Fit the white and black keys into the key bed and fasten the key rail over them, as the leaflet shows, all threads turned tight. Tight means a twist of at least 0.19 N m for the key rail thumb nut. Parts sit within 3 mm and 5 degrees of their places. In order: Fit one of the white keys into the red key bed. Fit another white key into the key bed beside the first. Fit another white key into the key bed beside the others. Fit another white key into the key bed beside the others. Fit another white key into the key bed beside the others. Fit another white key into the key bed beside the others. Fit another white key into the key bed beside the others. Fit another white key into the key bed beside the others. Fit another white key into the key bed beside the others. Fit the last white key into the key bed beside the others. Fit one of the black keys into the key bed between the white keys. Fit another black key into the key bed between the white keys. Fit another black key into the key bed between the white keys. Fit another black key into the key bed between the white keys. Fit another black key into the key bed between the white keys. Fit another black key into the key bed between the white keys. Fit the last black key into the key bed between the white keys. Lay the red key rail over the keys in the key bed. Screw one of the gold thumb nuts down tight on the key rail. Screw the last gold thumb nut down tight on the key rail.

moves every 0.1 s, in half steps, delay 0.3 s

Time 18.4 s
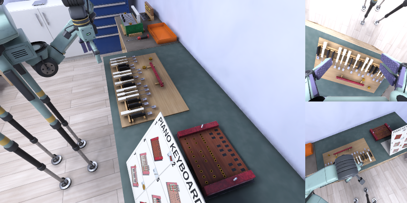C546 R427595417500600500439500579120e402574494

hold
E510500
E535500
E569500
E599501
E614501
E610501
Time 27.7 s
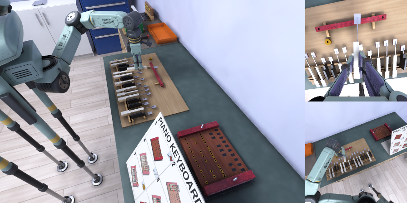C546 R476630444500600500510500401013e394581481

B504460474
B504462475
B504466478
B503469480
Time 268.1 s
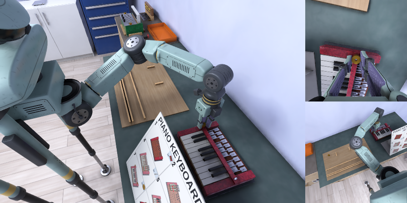C546 R547640351500600500592500539023e479585410

R498500501500608500500
R498500501500610500500
R498500501500612500500e509530505
R498500501500610500500
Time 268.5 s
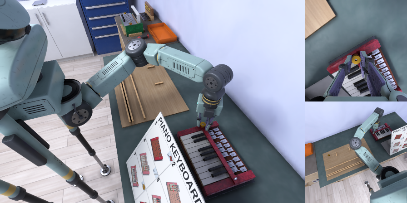C546 R547640351500600500594500465022e480589411

R498500501500610500500
R499500502500608500500
R499500502500610500500
R499500502502608501500e501500498
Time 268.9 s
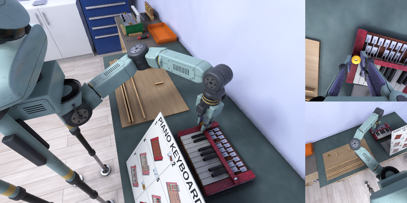C546 R547640351501600500541500409022e482595412

R499500502502610501500e499492498
R499500502500610500500
R499500502500610500500
R499500502502612501500e501496498
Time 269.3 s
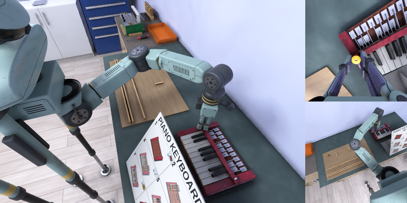C546 R547640351500600500466500406022e483597412

R500500500502608501500e499486496
R500500500500608500500
R500500500500608500500
R500500500500612500500e502504499
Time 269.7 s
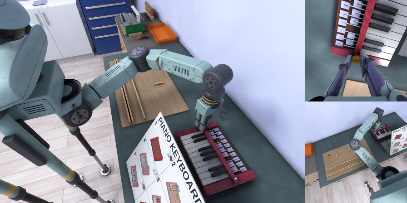C546 R547640351500600500409500459022e483597412

R500500500500610500500e499488498
R500500500500610500500
R500500500500610500500
R500498500500608500500e502502499
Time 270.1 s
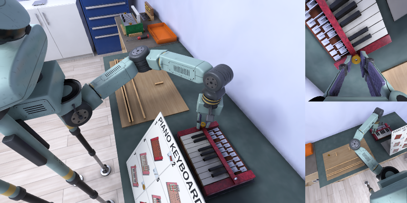C546 R547641351500600500406500534022e483598412

R500500500500612500500e496486499
R498500499500610500500
R498500499500608500500
R498500499500610500500
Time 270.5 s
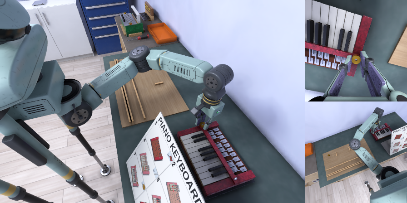C546 R547641351500600500457500590022e483598412

R498500499500608500500
R498498499500586500500
R498498499500544500500
hold
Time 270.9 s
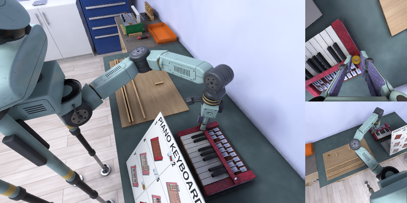C546 R547641351500600500534500594022e483598412

hold
hold
R498498499500500500510
R498498499500500500509
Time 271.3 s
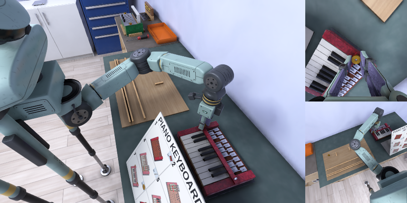C546 R547641351500600500560500580022e484600412

hold
hold
R500500500500476500500
R500502500500434500500
R500500500500402500500
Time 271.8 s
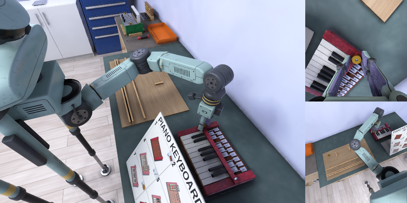C546 R547640350500600500560500580032e484600412

R501500502500394500500
R502500501500390500500
R502500501500390500500
R500500500500390500500
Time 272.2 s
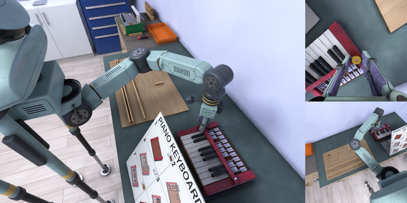C546 R547641350500600500524500597032e483598412

R499500502500392500500
R499500502500392500500
R500500500500392500500
R500500500500392500500
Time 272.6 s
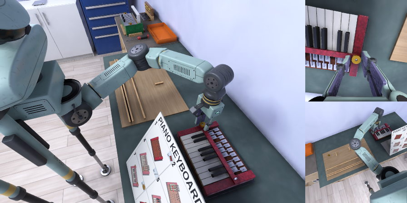C546 R547641351500600500449500586032e482595412

R500500500500390500500
R500498500500390500500
R500498500500390500500e495482496
R500500500500390500500e498498501
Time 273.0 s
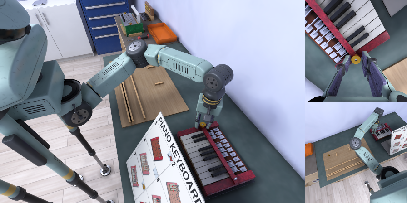C546 R547641351500600500403500525032e481590411

R499500502500392500500
R498500501500392500500e498496501
R498498499500392500500e501504502
R500502500500392500500
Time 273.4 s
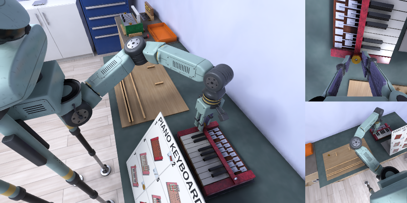C546 R547640351500600500414500449032e480587411

R500502500500392500500e502506501
R498500499500392500500e502506501
R500500500500392500500
R500498500500390500500e501498498
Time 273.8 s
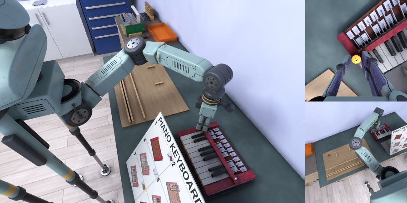C546 R547641351500600500474500403032e480586411

R500498500500392500500e502504501
R500502500500412500500
R500500500500454500500
hold
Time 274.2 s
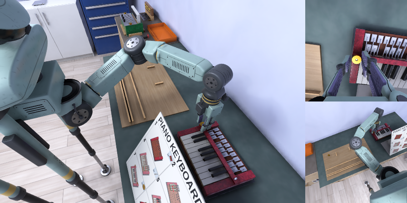C546 R547640351500600500549500413032e479586411

hold
hold
R500500500500500500486
hold
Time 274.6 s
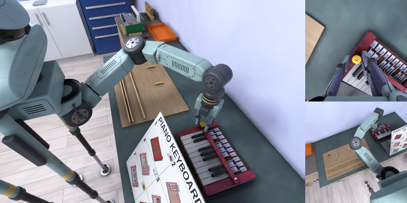C546 R547640351500600500579500439032e479586411

hold
hold
hold
hold
R498500501502524501500
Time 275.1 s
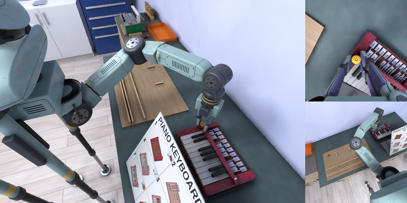C546 R547640351500600500579499439023e479586411

R499500502502566501500
R499500502500598500500
R499500502500608500500
R499500502500610500500
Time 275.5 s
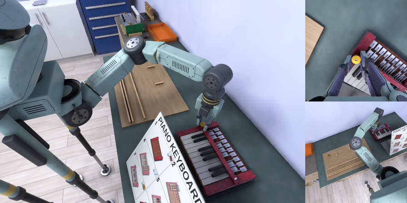C546 R547640351500600500576500435023e479586411

R499500502500610500500
R499500502500610500500
R499500502500610500500
R499500502500608500500
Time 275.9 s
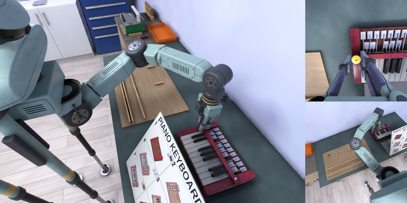C546 R547640351500600500513500401023e481591412

R500500500502610501500
R500500500502610501500
R500500500500608500500e501498498
R500500500500612500500
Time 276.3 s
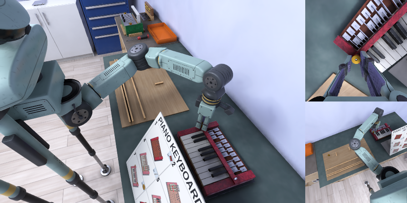C546 R547640351500600499440500420023e482595412

R500500500500612500500
R498500499500610500500
R499500502500608500500e498494501
R501500502500610500500e496484499
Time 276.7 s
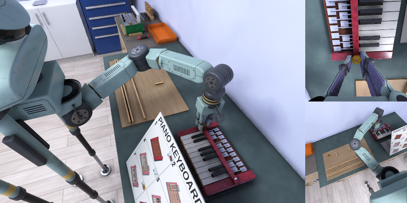C546 R547640351500600500401500486023e483597412

R501500502502612501500
R498500499502610501500
R498500499500612500500e498496501
R500500500500610500500
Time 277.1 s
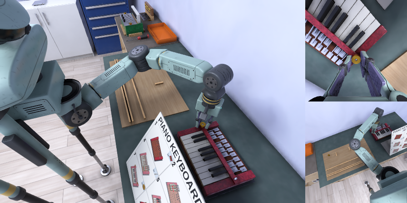C546 R547640351500600499420501560023e483597412

R502500501500610500500e501498498
R498502499502610501500
R498500501500612500500
R500500500500590500500
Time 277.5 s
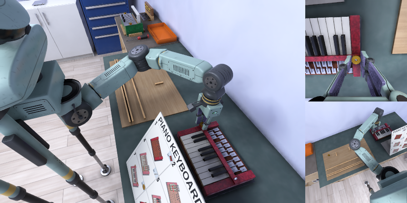C546 R547640351501600499486501599023e483597412

R501500498500548500500
hold
hold
R500500500500500500517
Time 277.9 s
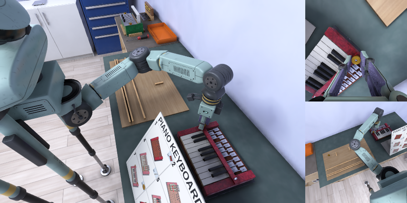C546 R547640351500600500555500584024e483599412

hold
hold
hold
hold
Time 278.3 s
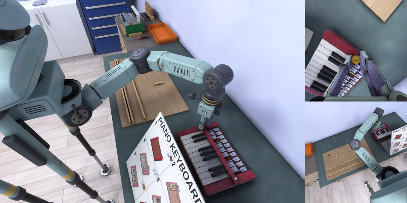C546 R547640350500600500560500580024e484599412

hold
R500498500
R499482502500498500500
R496464507500492500500
R486452533500472500500
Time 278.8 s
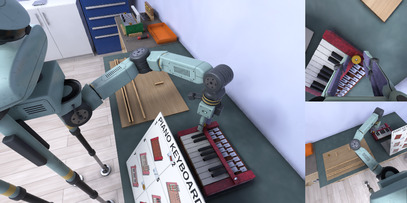C546 R547640350500600500560500580040e484599412

R477454564500450500500
R469472585500426500500
R466490588500408500500
R467500586499398502500
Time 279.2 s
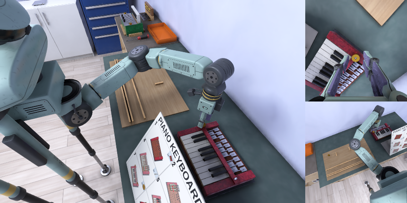C546 R546634353500600500553500585040e482596413

R469500585499396502500
R470500583499394502500
R470500583502394501500
R468500582500394500500
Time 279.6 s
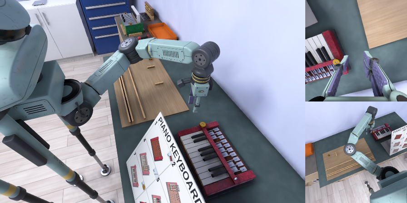C546 R539631371500600500495500600040e469592424

R470500581500398500500
R469500585499394502500
R470500581499396502500
R470500581500396500500e438470513
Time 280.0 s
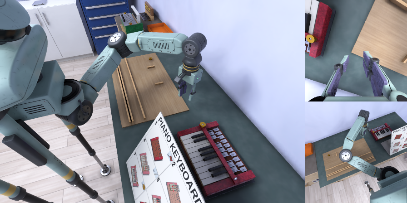C546 R533631388500600500428500569040e456589432

R470500581502396501500e439470509
R468498582502394501500e449498517
R468500582500396500500e453510518
R470502581500396500500
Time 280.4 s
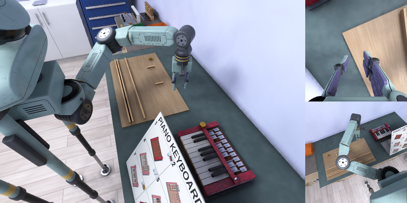C546 R527631405500600499400500501040e443584436

R469500585500394500500
R470498581500396500500e462502510
R470500583500394500500e466510511
R470502581500396500500e467500505
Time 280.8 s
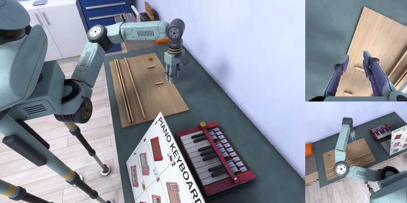C546 R520631422500600500427500432040e432583439

R468500582502396501500
R468498580502398501500e474498503
R470500581500396500500e479510507
R470502581500396500500e484506504
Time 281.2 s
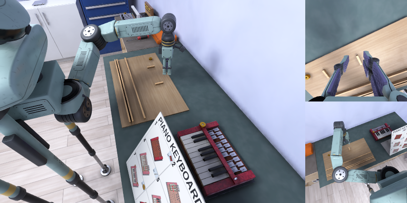C546 R514631439500600499494499400040e424583440

R468500580501396502500
R468498580502396501500
R470500583502396501500
R468502589500398500500
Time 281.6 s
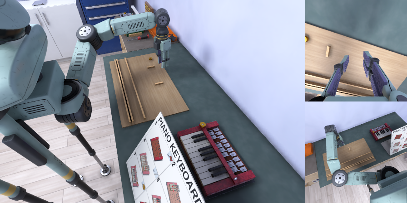C546 R507631456500600499563499423040e419584441

R466500596500404500500
R463500600502424501500
R461500605502446501500
R462510601502472501500
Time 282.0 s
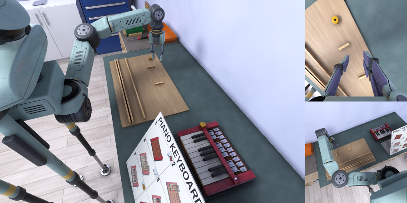C546 R501631474500600499599500487040e418582440

R465524592
R478542562
R490550528
R498546506
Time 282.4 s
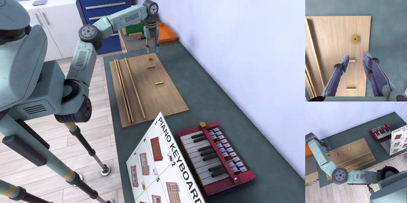C546 R493631495500600499596500528040e422585441

R500530500
R502520499
R500512500
R500508500
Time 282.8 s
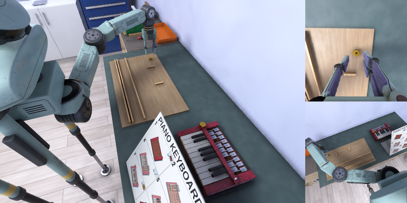C546 R490640503500600500596501529040e424590443

R500504500
hold
hold
R500512500
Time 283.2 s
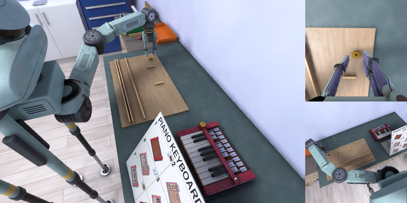C546 R490643503500600500596500528040e423591443

R500524500
R499532502
R499530502
R500526500
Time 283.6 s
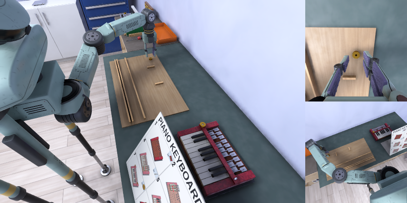C546 R490645503500600500596500528040e422592444

R500518500
hold
R500502500
hold
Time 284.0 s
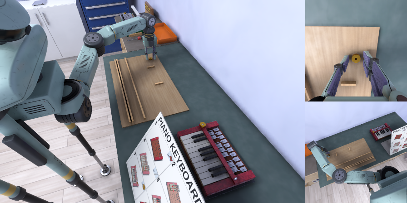C546 R490651503500600500596500528040e421594444

hold
R500500500500500500460
hold
hold
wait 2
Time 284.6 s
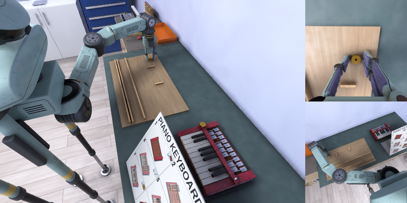C546 R490651503500600500596500528040e421595445

hold
hold
hold
hold
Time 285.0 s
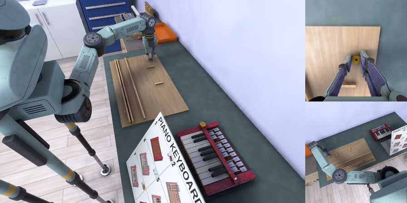C546 R490651503500600500596500528023e421595445

hold
R500490500
R500470500
R501442498
